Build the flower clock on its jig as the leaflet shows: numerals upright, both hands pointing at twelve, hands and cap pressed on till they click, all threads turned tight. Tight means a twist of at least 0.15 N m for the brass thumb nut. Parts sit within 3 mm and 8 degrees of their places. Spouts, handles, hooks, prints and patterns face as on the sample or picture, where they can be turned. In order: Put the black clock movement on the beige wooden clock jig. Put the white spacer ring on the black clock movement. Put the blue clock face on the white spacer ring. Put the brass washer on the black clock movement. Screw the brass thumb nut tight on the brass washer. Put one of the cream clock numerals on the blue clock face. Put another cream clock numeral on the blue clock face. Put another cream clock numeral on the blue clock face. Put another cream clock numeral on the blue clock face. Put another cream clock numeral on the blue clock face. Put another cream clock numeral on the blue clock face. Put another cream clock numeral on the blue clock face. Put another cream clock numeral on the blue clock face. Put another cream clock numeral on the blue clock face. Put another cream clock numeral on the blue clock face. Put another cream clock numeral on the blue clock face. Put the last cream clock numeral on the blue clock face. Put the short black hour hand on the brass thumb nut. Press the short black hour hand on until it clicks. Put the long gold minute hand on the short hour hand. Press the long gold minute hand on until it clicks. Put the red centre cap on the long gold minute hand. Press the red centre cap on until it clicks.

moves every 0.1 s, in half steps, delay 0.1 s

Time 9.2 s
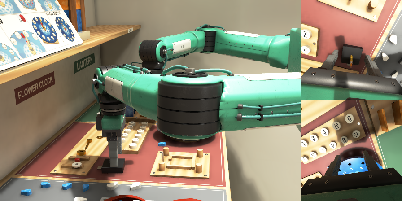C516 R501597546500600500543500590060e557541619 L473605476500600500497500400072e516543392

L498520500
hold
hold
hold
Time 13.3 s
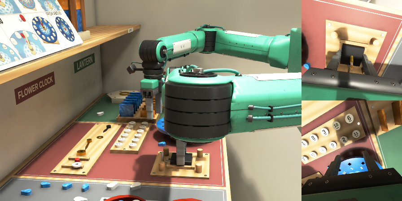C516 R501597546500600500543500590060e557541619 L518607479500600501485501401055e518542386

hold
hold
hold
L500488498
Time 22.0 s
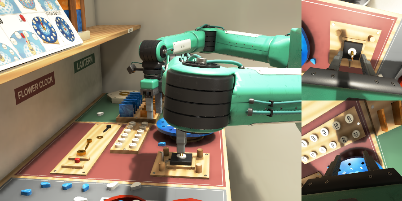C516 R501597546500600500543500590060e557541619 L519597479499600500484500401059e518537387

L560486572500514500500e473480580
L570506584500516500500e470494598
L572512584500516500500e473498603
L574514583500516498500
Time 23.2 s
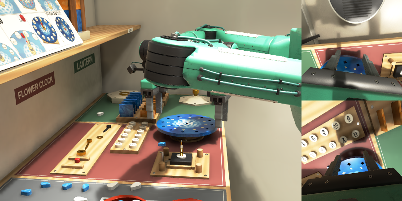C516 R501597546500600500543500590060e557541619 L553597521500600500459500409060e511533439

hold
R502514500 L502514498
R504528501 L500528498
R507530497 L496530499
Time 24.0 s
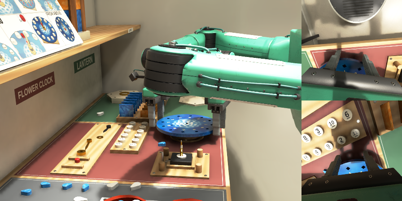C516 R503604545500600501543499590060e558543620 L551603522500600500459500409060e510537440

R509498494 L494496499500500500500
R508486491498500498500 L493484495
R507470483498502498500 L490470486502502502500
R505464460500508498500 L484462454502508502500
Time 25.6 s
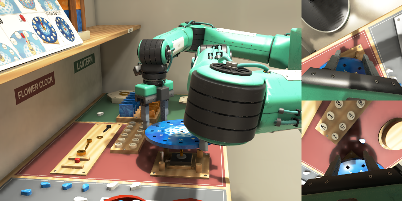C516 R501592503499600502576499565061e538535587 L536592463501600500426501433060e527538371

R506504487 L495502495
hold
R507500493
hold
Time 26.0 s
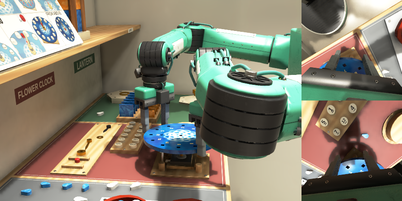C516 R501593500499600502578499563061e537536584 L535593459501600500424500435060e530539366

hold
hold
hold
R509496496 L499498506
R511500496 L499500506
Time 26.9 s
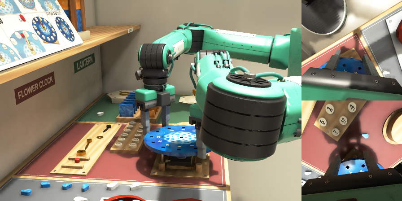C516 R501595500499600502578500563061e537536585 L535595458500600499424500436060e530540366

R507508495 L497506506
R509508496 L499506506e500498502
R509508496 L499508506
R507508495 L499508506
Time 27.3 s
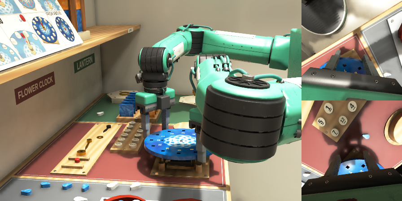C516 R501598500499600501578500563061e537538585 L535597458500600499423500436060e530541366

R507508495 L497506506
R507510495498500498500 L497508506
R507510495e498502498 L497508506
R507508493 L499508506
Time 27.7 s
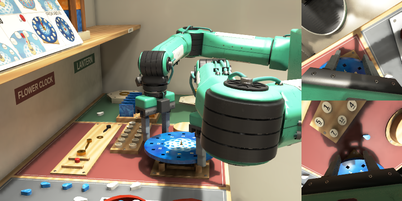C516 R501600500500600502578499563061e536539585 L535599458500600499423500436060e530542366

R507508493 L499508506
R507508495 L499508506
R507508495 L497506508
R507508495 L499506508
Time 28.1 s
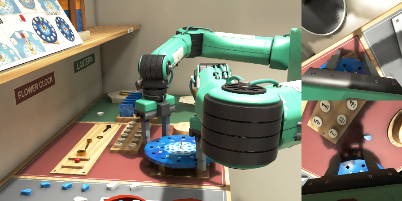C516 R501603500500600502578499563061e536540585 L535602458500600499424500436060e530543366

R507508495 L499508506
R507508495 L497508506
R507508493 L497508506
R507506493 L499506506
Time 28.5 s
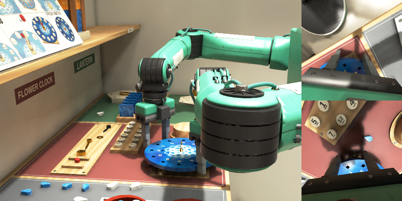C516 R501605500500600502578499563061e536541585 L535605458500600500424500436060e530544366

hold
R502498502500500500500 L499498504500500500500
hold
hold
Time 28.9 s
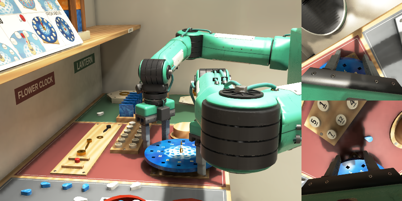C516 R501605500499600502578499563060e536541585 L535605458501600499424500436060e530545367

hold
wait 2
R497498508 L505498497502500502500
R489494514 L508494491
R489480514 L508476489
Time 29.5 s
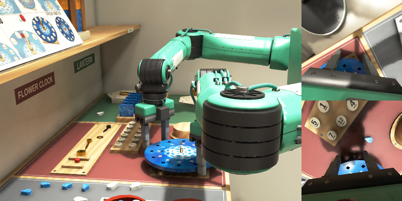C516 R501605500500600502578499563060e536541585 L535605458500600500424500435060e530545366

R488466512500496500472 L498460487500496500500
R467474526500484500500 L474456473500484500500
R443492544500474500500 L451462454500474500500
R427504554500468500500 L437464444500468500500
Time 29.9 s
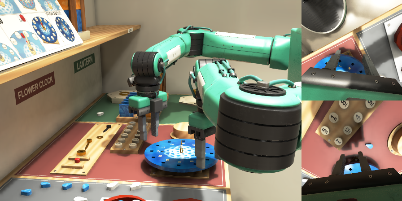C516 R494601505500600502573499569032e537540586 L532597453500600500429500430060e534542362

R425508555500464500500 L434466441500466500500
R427508556500464502500 L434464441498464500500
R424508559500464502500 L432462441498464500500
R424508557500464500500 L432464441500466502500e528490479
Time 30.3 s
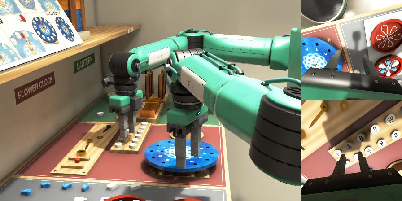C516 R480602516500600502555499583032e537542588 L519591441500600500446501416060e544541352

R425508555500464500500 L434466441500466502500
R427508554502466502500 L436464441500466502500
R429510554502468502500 L437464444500466500500
R445512543500474502500 L451472456498472500500
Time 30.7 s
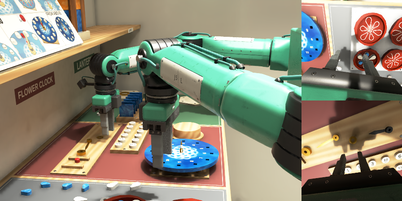C516 R461605530500600502529498596032e536545585 L502583427500600501473501404060e549540348

R469512525500482502500 L469482472498482502500
R488510512 L486490487
R497508504 L497494495
L502498500500500500500
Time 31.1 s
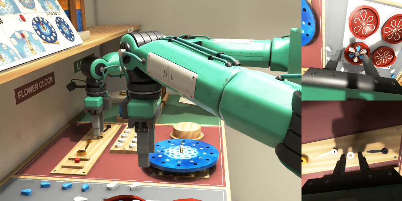C516 R455608534499600502518498598032e535547582 L496580421500600500484500401060e550540347

R502500500500500500500
hold
hold
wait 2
R504498503 L503498505
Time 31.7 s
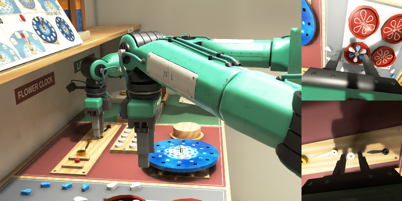C516 R455608534500600502518498598032e535548582 L496580421500600500484500401060e550540347

hold
hold
hold
R504506499
R507514495
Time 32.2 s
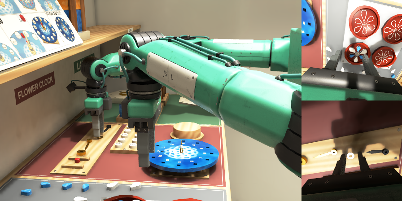C516 R455608534499600502518498598032e535548582 L496580421500600500484500401060e550540347

R507512497
hold
hold
R502498500500500500468
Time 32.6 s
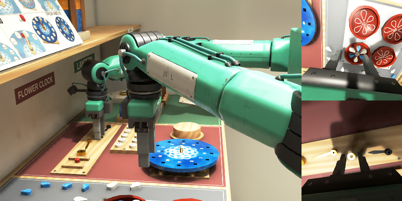C516 R456610534499600502518498598032e535549582 L496580421500600500484500401060e550540347

hold
hold
hold
R504496501
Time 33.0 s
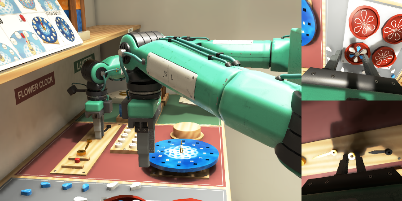C516 R455610534500600502518498598019e535549582 L496580421500600500484500401060e550540347

R509484498
R516472491
R540470469
R564476449
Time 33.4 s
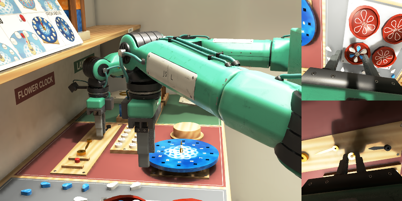C516 R458607532499600502518498598019e535547583 L496580421500600500484500401060e550540347

R576478439
R579478435498500498500
R581478436e500484498
R581480436e499484494
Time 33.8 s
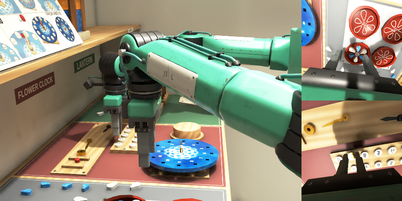C516 R473602518499600502518499598019e536544586 L496580421500600500484500401060e550540347

R579480435e496486487 L502496502
R579478437e495486483
R579478437
R579480435
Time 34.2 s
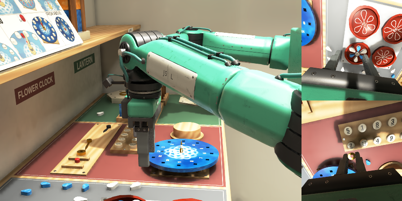C516 R490598504499600501519499598019e536540584 L496580421500600500484500401060e550539347

R579478433500498500500
R579478435
R579480437
R574484440
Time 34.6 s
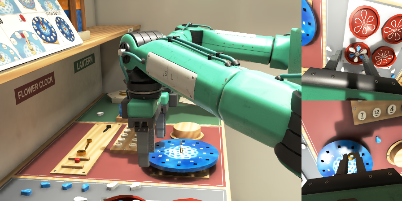C516 R504594491499600502518499598019e534537578 L496580421500600500484500401060e550540347

R559486454
R540492469
R521500486
R509504496
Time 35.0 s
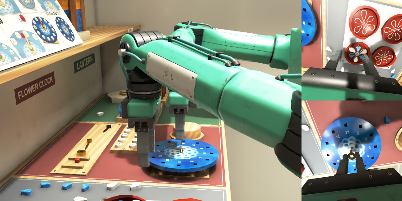C516 R517592479499600501518499598019e533535571 L496580421500600500484500401060e550540347

R502504502
R502500502
hold
hold
R502510502
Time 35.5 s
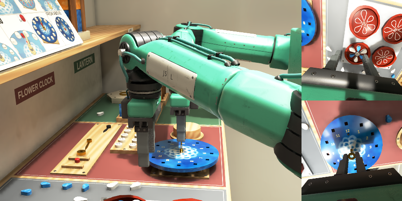C516 R518593479500600501518499598019e533535570 L496580421500600500484500401060e550540347

R502522502
R502528502
R502526500
R502518500
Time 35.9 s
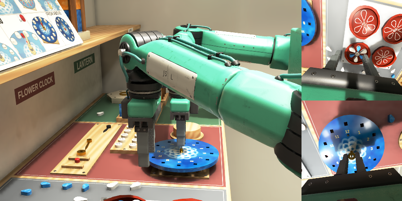C516 R517597479499600501518499598019e533537570 L496580421500600500484500401060e550540347

R502510502
R502504502
hold
hold
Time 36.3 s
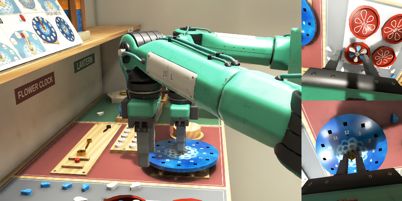C516 R517600479499600501518499598019e532539570 L496580421500600500484500401060e550540347

R502506500 L493506517500494500476
R502514500 L479514537500488500500
R502512502 L462524562500484500500e445494547
R502502502500500500513 L453532579500478502500e432496563
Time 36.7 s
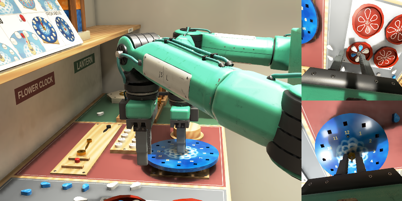C516 R517602479499600501518499598019e532540570 L494581425500600501488501401036e547540350

R504498503 L447536590500474502500e425498574
R504496503 L445538590500474500500
R502480500 L445536590500474500500
R501460504500500500508 L445538591500474502500
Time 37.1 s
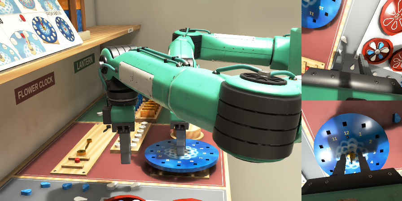C516 R517602480500600501518499598032e532540570 L482589443501600500506500400036e532539364

R504446521 L445538590500474502500
R506442546 L445536590502474502500e446512594
R507456574498500500500e522474567 L445528591502474502500
R507470595 L442522595500472502500
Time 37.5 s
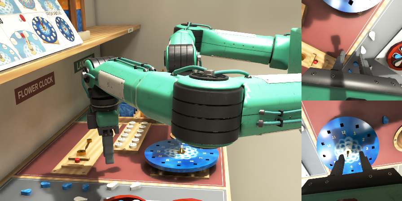C516 R518594482500600501518499598040e534535575 L471597459501600500523500403036e520541383

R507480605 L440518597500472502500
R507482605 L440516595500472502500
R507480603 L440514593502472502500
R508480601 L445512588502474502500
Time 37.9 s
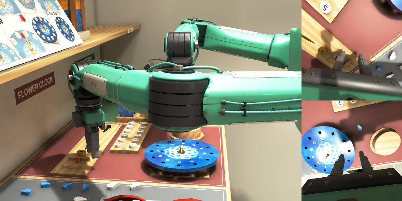C516 R519587505500600500518500598040e542533595 L457602482501600500545499410036e511544406

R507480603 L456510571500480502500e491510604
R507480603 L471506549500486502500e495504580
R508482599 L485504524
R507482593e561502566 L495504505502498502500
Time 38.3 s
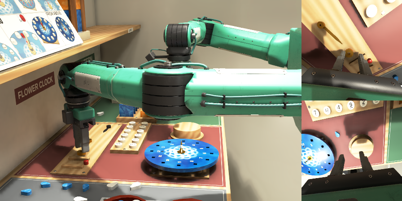C516 R520584525500600500518500598040e554533614 L448605496501600499557499418036e509546427

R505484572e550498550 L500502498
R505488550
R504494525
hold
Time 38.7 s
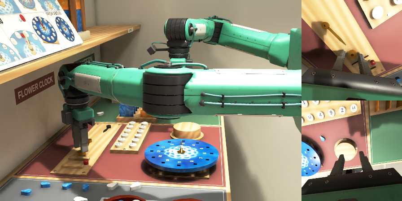C516 R522580544500600500518500598040e565533625 L446606498500600500558500419036e509546428

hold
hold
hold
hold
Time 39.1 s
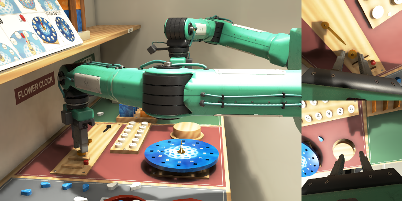C516 R522580545500600500518500598040e566533626 L446606498500600500558500419036e509546428

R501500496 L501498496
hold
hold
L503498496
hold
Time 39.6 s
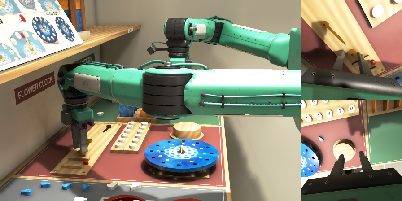C516 R521580545500600500518499598040e565533626 L446606498500600500558500419036e509546428

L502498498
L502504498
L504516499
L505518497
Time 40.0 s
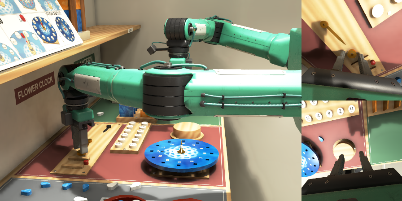C516 R521580545500600500518500598040e565533626 L446607498500600500558500419036e509547428

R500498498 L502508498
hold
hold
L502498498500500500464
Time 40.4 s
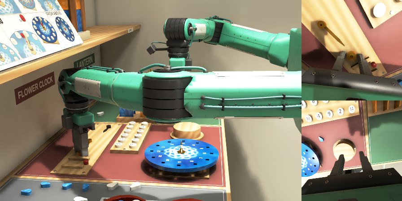C516 R521580545500600500518500598040e565533625 L446609498500600500558500419036e509548428

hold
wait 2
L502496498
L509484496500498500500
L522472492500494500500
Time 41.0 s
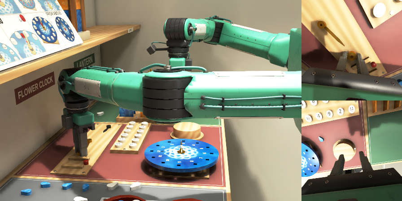C516 R521580545500600500518500598040e565533625 L446609498500600500558500419025e509548428

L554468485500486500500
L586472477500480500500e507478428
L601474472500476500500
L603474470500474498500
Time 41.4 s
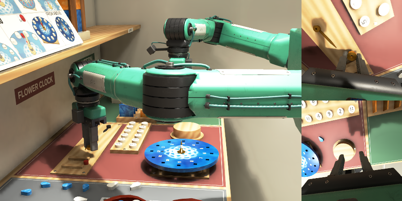C516 R521580545500600500518500598040e565533625 L457603495499600500566501425025e509544417

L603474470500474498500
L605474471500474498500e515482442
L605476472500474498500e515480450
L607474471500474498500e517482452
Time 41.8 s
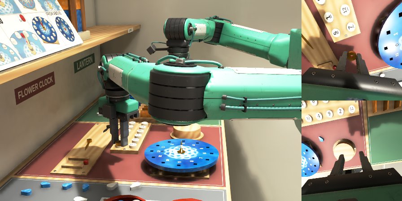C516 R521580545500600500518500598040e565533625 L479598489499600500579501438025e512540402

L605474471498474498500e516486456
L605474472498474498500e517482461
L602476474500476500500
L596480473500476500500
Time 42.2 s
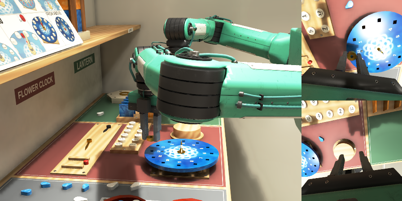C516 R521580545500600500518500598040e565533625 L501593483499600500589500455025e516536392

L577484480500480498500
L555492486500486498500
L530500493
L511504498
